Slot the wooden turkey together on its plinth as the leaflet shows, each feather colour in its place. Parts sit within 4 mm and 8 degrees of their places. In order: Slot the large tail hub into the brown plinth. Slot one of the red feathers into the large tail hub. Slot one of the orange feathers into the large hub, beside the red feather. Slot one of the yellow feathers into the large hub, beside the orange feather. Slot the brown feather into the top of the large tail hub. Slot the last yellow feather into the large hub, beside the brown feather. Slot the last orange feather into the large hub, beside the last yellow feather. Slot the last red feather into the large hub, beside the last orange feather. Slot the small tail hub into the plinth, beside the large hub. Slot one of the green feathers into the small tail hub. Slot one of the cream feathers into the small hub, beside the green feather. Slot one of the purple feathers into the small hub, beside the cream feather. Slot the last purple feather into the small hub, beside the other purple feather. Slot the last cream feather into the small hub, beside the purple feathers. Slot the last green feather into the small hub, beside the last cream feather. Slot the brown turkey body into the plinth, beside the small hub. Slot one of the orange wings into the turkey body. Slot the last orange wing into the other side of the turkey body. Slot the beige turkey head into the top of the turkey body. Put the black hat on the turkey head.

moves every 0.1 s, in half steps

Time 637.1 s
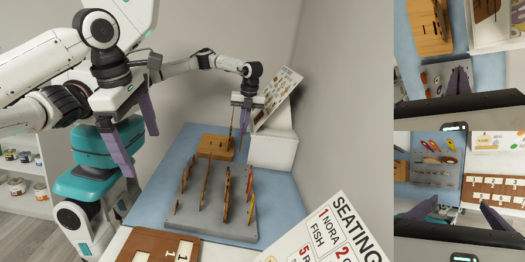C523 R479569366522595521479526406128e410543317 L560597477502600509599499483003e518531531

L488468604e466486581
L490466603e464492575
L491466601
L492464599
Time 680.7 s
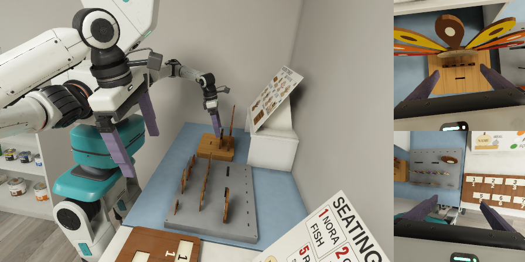C523 R479569366522595521479525406128e410543317 L541616522530595496490499400115e475551583

L481454469500466503460
L484468456498464504460
L485478445498464504460
L487486435498464501460e569452452
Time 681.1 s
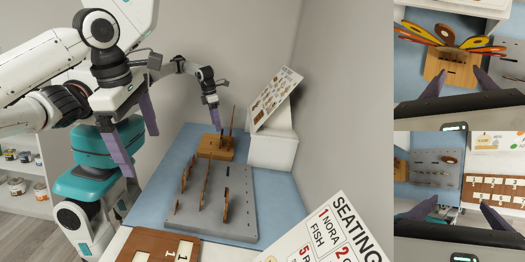C523 R479569366522595521479525405128e410543317 L538608512528596503517498402071e485544578

L489490428498464501460e573448441
L488488424497464503469e573450428
L486486418497464503500e571454419
L486484412497464503500e566456411
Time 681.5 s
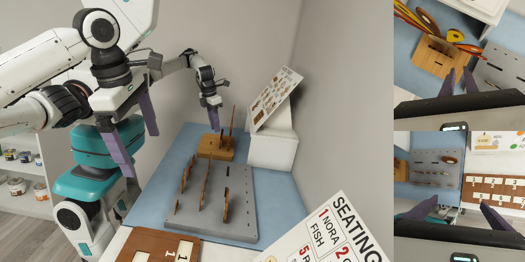C523 R479569366522595520479525405128e410543317 L535605496525596510544498410018e502533562

L485484408497464503500e559460403
L484486406497464503500e551466399
L484490406497464503500e544474397
L485496405497464503500e536482397
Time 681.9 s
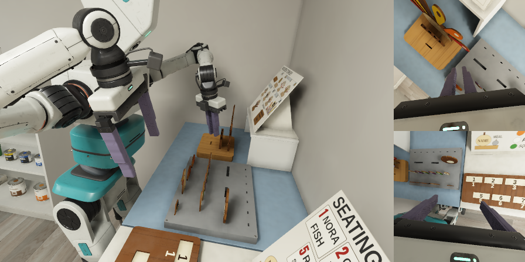C523 R479569366522595520479525405128e410543317 L531602475520597516567498426018e513525539

L484506406497464503500e529490397
L485514408497464503500e523498400
L486522412497464503500
L486532418496466501500
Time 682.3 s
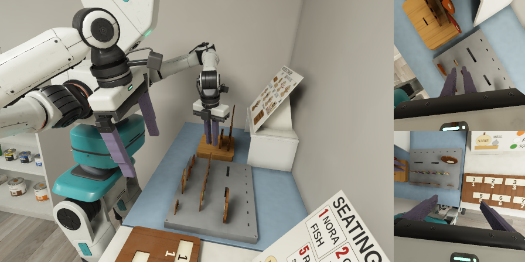C523 R479569366523595521479525405128e410543317 L527605455513597520585499447018e518524516

L488540424496466501500
L490544435498466501500
L491544452498468501500
L494542468497474500500
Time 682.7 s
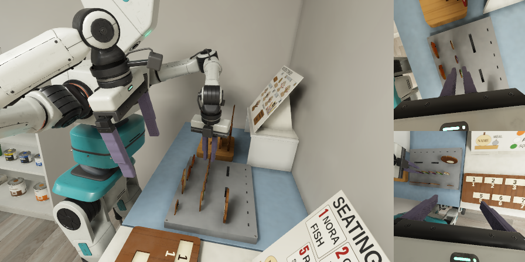C523 R479569366522595521479525406128e410543317 L525614441506597521596500471018e520530499

L497536481497480500500
L498532491497486500500
L499534496497492500500
L499536498
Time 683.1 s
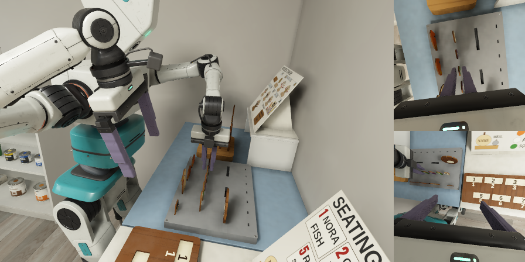C523 R479569366523595521479525406128e410543317 L524622438504598520598500483018e521535496

L500532500500500500500
L500524500
L500514500
L500506500
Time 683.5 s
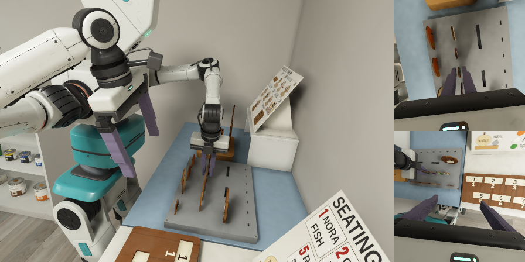C523 R479569366522595521479525406128e410543317 L524628438504598520598500483018e521538496

hold
hold
L500500500500500500482
hold
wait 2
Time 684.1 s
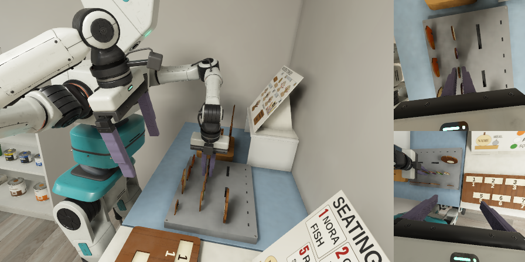C523 R479569366522595521479525406128e410543317 L524628438504598520598500483005e521538496

hold
hold
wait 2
L500482500
L501460502
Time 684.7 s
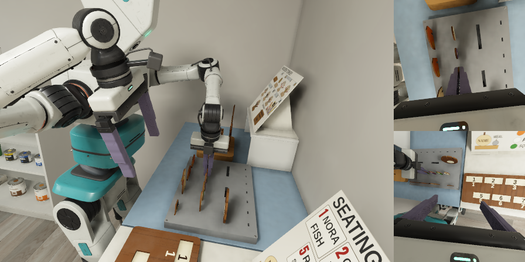C523 R479569366522595521479525406128e410543317 L524626438504598520598500483003e521537496

L501444502496500501500
L502436506491500502500e495462531
L504426523484500503500
L509420542477500504500
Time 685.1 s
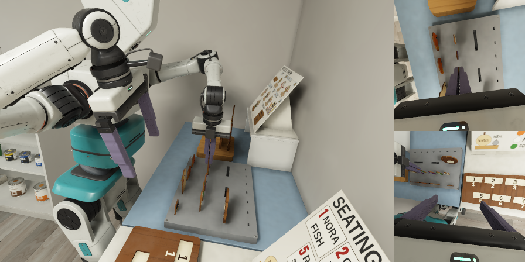C523 R479569366522595521479526406128e410543317 L525612440503599513598500483003e520529505

L513428562471500506500
L516440578470500507500
L519454588470500507500
L520466593467500507500
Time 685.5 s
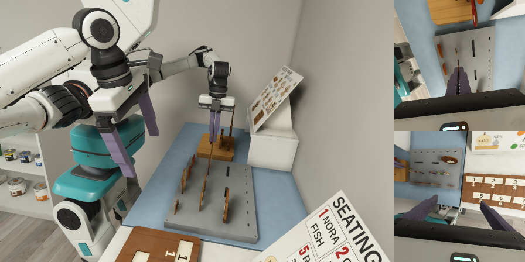C523 R479569366523595521479526406128e410543317 L528598456499599490598499482003e516529537

L522476594467500507500
L522480597467500507500
L523484598467500507500e417546609
L523486598467500507500
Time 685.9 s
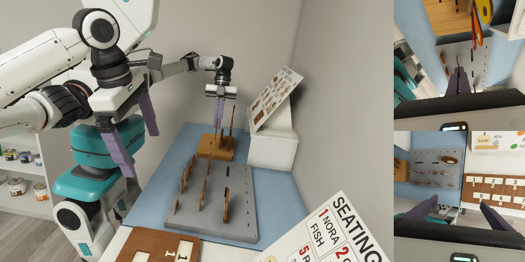C523 R479569366523595521479526406128e410543317 L533594477494593464598500482003e500540566

L524488597464500507500
L524492597464500507500
L526500599468500506500
L526508599473500505500
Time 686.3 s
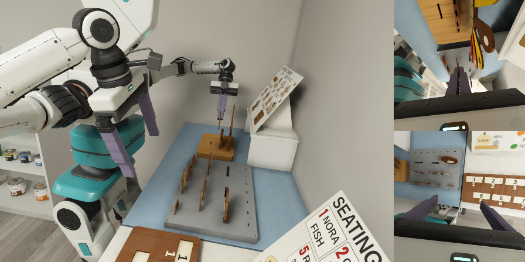C523 R479569366523595521479526406128e410543317 L539592499489579440598500483003e483549579

L526518599479502502500
L524526600484502503500
L524530600490500503500
L524534600493500501500
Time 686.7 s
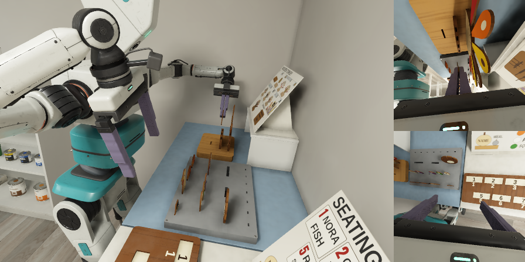C523 R479569366523595521479525406128e410543317 L545597521487569429598500482003e479552581

L523538598
L522540594498500501500
Re500500500 L520540583498500501500e537500482
L517540570
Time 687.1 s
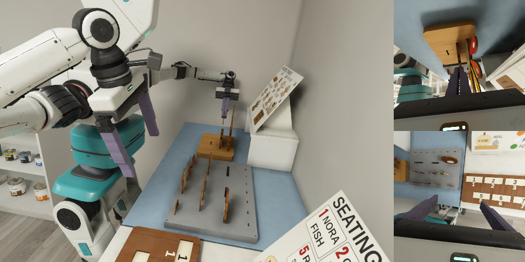C523 R479569366523595521479525406128e410543317 L549605542487566426598500483003e484553579

L514536551502502499500
L509536529
L504530505
L500522487
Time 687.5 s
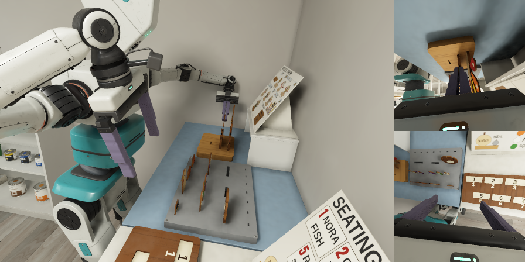C523 R479569366523595521479525406128e410543317 L551612549486566427598500482003e490555575

L499514483
L498506488
L499502493
hold
